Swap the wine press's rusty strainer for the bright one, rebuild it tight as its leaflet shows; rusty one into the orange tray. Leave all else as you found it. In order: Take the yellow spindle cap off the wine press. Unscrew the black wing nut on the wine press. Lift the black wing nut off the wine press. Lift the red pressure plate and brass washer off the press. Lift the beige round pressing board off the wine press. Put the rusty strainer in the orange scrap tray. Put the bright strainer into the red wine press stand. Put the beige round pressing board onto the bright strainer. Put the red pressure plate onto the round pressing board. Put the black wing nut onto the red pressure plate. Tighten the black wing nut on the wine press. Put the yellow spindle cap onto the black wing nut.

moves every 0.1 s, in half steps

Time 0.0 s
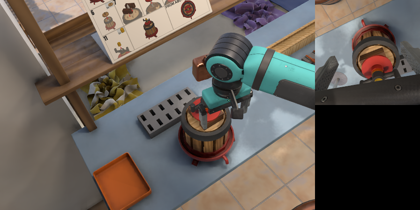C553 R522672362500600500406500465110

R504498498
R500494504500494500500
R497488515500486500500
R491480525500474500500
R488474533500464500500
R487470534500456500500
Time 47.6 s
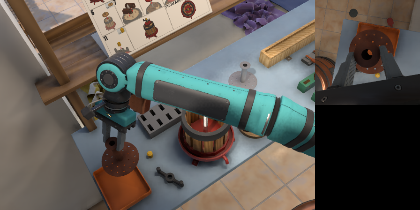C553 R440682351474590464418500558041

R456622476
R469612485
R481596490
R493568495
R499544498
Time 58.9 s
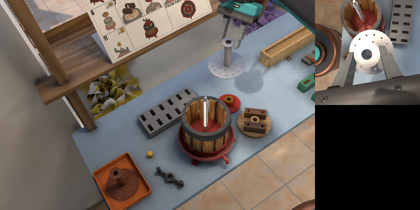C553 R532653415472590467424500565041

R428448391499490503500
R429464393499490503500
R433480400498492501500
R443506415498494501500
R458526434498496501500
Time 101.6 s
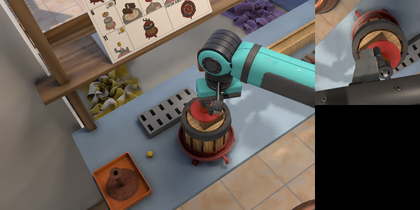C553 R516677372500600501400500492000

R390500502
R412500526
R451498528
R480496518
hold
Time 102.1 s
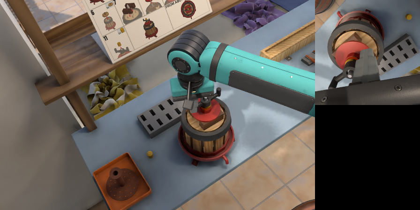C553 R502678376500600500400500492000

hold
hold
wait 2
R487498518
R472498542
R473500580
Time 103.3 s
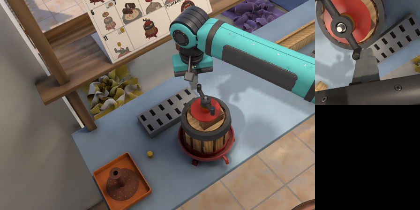C553 R506678399500600499400500492000

R623496475
R610498435
R576498401
R538500380
R487500378
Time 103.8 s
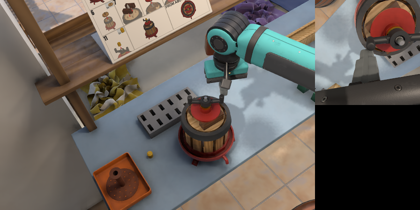C553 R526678389499600500400499492000

R445500389
R406498421
R384498457
R377500507
R388500548
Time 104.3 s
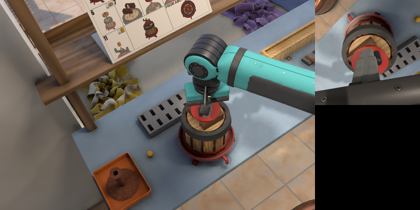C553 R511679371500600501400500492000

R417500587
R455498612
R506498622
R547498613
R581498584
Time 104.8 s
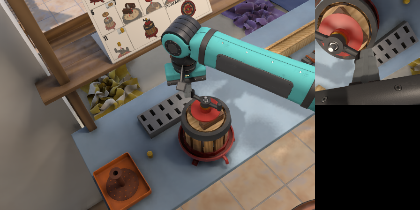C553 R499679393500600499400500492000

R597496550
R599496515
R588498492
R571498476
R554498469
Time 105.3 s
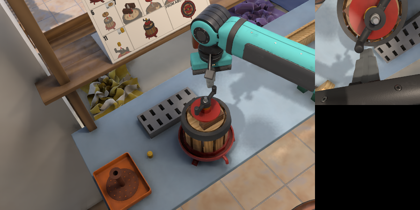C553 R518679398500600500400500492000

R539496470
R529496473
R518496479
hold
hold
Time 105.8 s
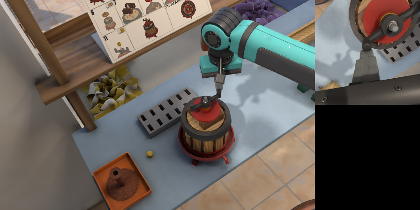C553 R523679395499600501400499493000

R507496487
hold
R505496488
R496496497
R488490504
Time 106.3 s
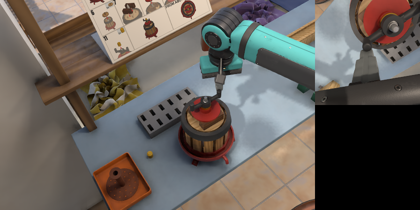C553 R523679395500600501400500493000

R481466508497496499500
R473442505497494499540
R457438496498490501540
R433450481498486501540
R407482466500482500540
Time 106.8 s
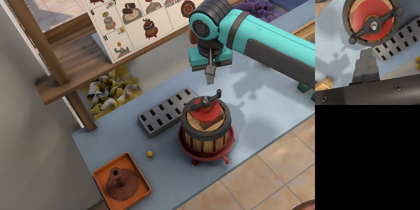C553 R514669394499600500401500486005

R388510460500478500540
R383538456500474500528
R384552457500470500500
R392566458500468500500
R395574461498468501500
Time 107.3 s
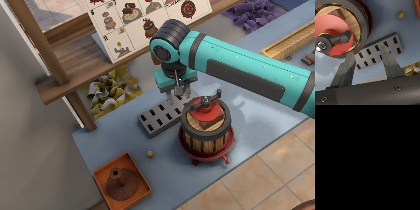C553 R489679385501600501406501466044

R403586463498468501500
R407592466499468503500
R415598468501468502500
R421604470499468503500
R430610474499470503500
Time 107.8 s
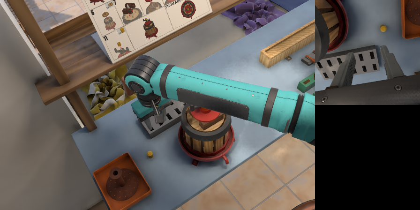C553 R470700378500600500417500445044

R437616475498470501500
R448618480501474502500
R457618482500476500500
R471606488501480502500
R482590492501484502500
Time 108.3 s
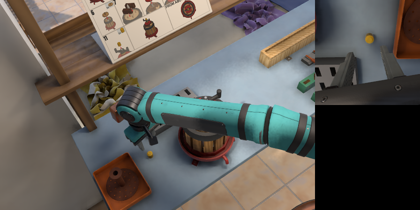C553 R459725375501600500428500430044

R493566495501490502500
R498540496
R501520497498498501500
R502506499
hold
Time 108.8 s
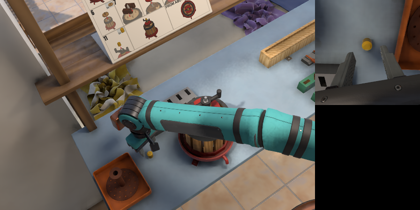C553 R458733374500600500431500428044

hold
hold
R502510499
R502524499
R502548499
R502560499
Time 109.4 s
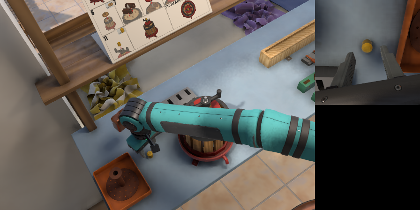C553 R458735374500600500431500428044

R504556498
R504540498
R504518498
hold
hold
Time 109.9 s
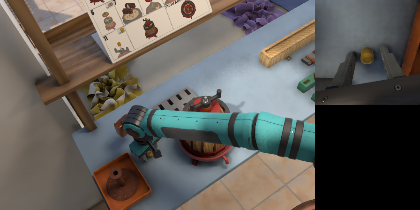C553 R459745374500600500431500428044

R502498499500500500460
R502498499500500500460
R502498499500500500468
R502496499
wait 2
R502484499
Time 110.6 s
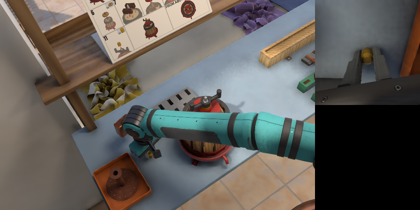C553 R458745374500600499431500428020

R502468499
R504438500
R509412500
R516388500
R522376502
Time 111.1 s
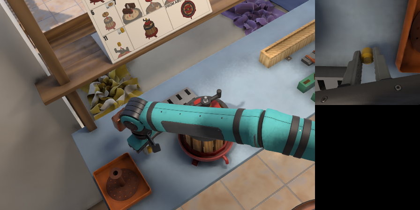C553 R459732374500600500431500428020

R530370505
R538368507
R548372509
R552374509
R559378509
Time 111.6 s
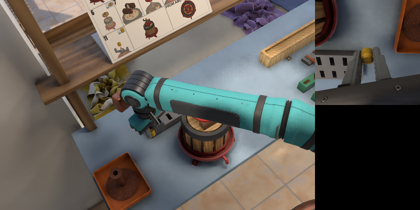C553 R466708376500600499431499428020

R562382510
R572386512
R576390514
R585394516502500499500
R591400517
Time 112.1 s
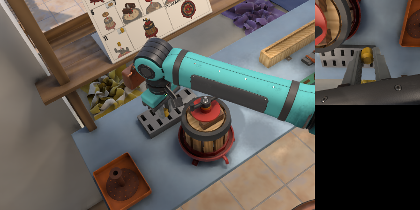C553 R480684379500600499431499428020

R601410519
R605422519
R608440520
R605462519
R588496517
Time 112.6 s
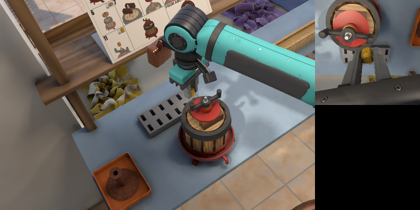C553 R503667384500600500431500428020

R566524513
R538536507
R520532503
hold
hold
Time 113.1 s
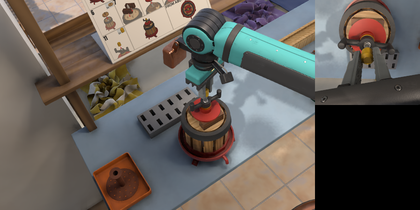C553 R511672386500600500431500428020

R504498498
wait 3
R502498499
R502502499
R502506499
R502510499
R502510499
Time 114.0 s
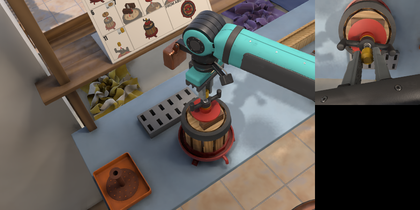C553 R511674386500600500431500428020

R503510501
R504510500
R504510498
R504510498
R502510499
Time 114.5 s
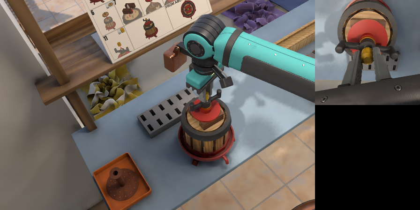C553 R512676386500600500431500428020

R502510499
R502510499
R502510499
R502510499
R502510499
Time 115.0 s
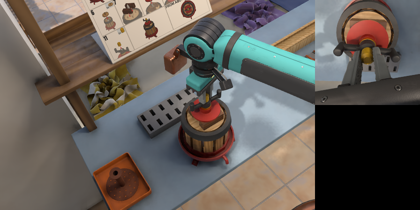C553 R512679386500600500431500428020

R502514499
R502518499
hold
R502498499
hold
hold
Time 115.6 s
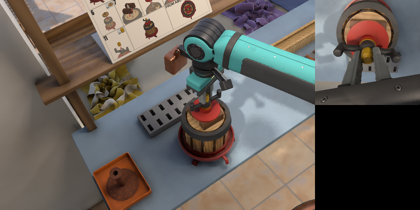C553 R512679386500600500431500428020

hold
hold
hold
R502498499500500500524
hold
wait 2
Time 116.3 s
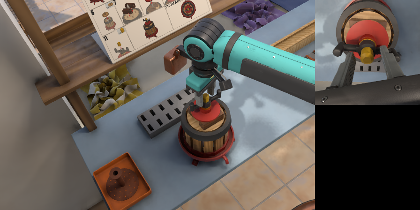C553 R511679386500600500431500428044

hold
R502488499
R502476499
R504454498
R504432495501500502540
R508414489501500502540
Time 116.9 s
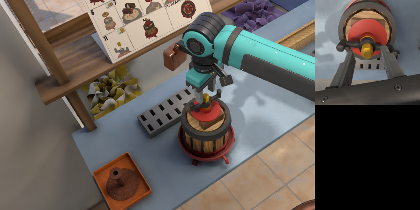C553 R511675386500600500431500428045

R513408482500500500540
R516416475500500500533
R518432474
R517452477
R513468482
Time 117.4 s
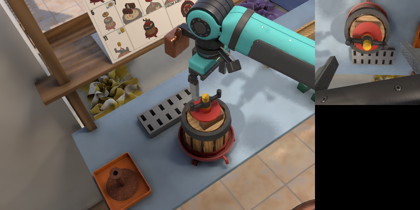C553 R514657381500600501431500428110

R508482489
hold
hold
hold
hold
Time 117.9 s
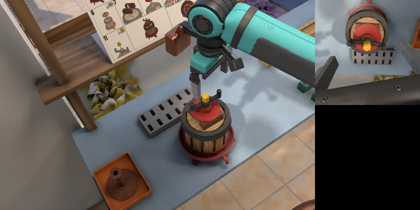C553 R515655380500600500431500428110

hold
R504498498
hold
hold
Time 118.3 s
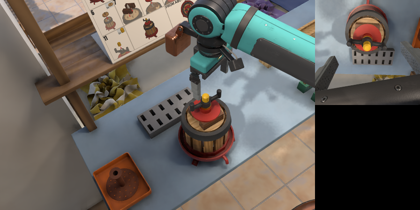C553 R515655380500600500431500428110

hold
R504498498
done
